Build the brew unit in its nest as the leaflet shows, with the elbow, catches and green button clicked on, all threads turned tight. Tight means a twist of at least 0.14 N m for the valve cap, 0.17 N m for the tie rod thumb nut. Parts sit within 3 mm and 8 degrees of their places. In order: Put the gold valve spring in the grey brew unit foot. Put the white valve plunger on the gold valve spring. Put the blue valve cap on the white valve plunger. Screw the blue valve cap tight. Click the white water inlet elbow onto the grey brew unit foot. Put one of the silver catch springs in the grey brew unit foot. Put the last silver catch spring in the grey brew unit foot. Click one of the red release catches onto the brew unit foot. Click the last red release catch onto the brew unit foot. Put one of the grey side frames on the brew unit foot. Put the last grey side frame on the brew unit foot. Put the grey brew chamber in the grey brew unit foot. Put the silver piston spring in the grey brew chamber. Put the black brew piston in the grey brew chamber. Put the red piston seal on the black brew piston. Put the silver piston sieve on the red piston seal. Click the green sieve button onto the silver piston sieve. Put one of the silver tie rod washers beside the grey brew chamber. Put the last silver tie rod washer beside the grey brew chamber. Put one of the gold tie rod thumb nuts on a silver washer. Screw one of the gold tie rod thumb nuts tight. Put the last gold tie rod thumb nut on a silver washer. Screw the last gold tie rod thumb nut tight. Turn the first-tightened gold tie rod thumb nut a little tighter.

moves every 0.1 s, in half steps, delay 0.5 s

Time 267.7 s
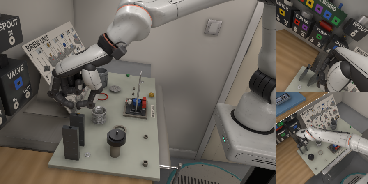C530 R468585361500600493400500505000t524553653i527581656m509563590r486559581l469559573e597492397

Rt502512493i503490494
R504500502t501502497i501500498m500499502r500499502l500499502
R504502502t499483502i498519504m500498510r501496505l501497508
R502502502t497470504i492532505m500499510r500498508l501498506
R502502502t498472505i495529504m500500509r500499506l501498509
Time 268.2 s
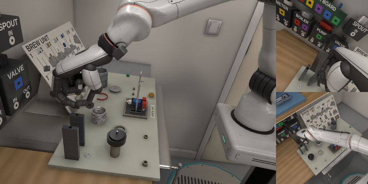C530 R468585362500600493400500505000t525559651i527574652m509563590r486560580l469559573e597492398

Ri497515501m500500508r500500504l501499506
R504502502t500496500i498503500m500500506r499500503l501499504
R504502502i499499500r499500503l501500502
R502502502t500501500i500498500r500500503
R502502502t500501500i500498500r500500503
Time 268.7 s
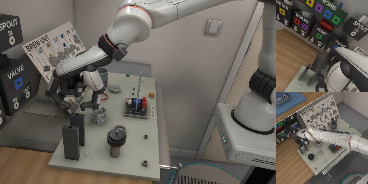C530 R468586362500600493400500505027t523533654i525602657m509562600r486558587l469556580e597492398

R504502502t500501500i500498500r500500503
R504502502t500501500
R502502502i500499500
R502512502
R502522502
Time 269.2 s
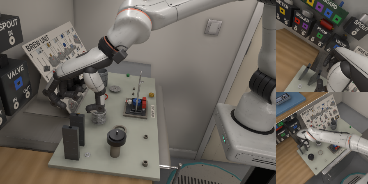C530 R468587362500600493400500505032t523530655i524604656m509562605r486557592l470556585e596492397

R504524502t500501500i499499500
R504520502
Ri500499500
R502500500
hold
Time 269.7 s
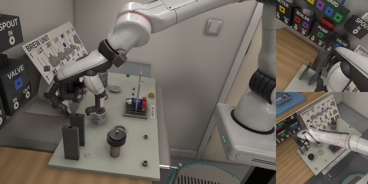C530 R468591362500600493400500505030t523531655i524602656m509562605r486557594l470556585e595492397

R502498502500498500500
hold
hold
Rt500502500i500497500
Rt501504500i501495500
Rt501505500i501495500
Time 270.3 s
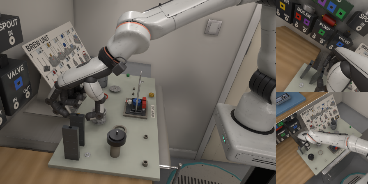C530 R468594361500600493400500505029t523532655i523601656m509562605r486557594l470556585e595493397

Rt501506500i500495500
Ri500495500
Rt500499500i500499500
Rt500502499i500497499m500500499r500500498l500500498
Rt500506497i501494497m500499495r500500496l501500496
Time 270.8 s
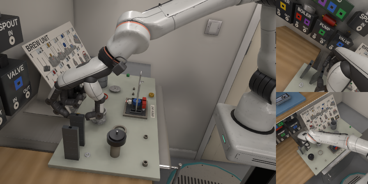C530 R468594362500600493400500504024t523534655i524598656m509562605r486557594l470556585e595493397

R502494502t501509497i502492497r500500496
R506478506m500500495r500500496l501501496
R515458513t501509498i501491497m500500495r500500496l501501496
R534442534r500501496
R553432555m500500496r500501496l500501497
R567428569m500500496r500501496l500501497
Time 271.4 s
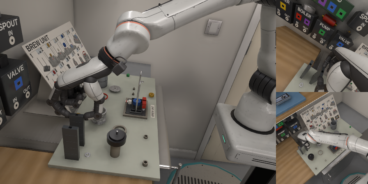C530 R468594362500600493400500504019t524537654i524594656m509561602r486557591l470556582e595493397

R572428573
R574430576500500498500m500500496r500501496l500501497
R574432576
R576432578m500501497r499501497l500501498
R574430576m500502498r499502498l500501498
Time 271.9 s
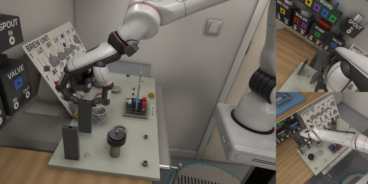C530 R476580370499600493400499504019t524538655i524594656m509561595r486558585l470557577e609486403

R572432575
R570438571
R563452565
R553472555
R532500534
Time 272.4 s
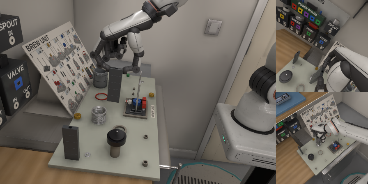C530 R496562390498600492400499504019t524538655i524594656m509562590r486559580l469559573e635481409

R513518515
R502518506
hold
hold
hold
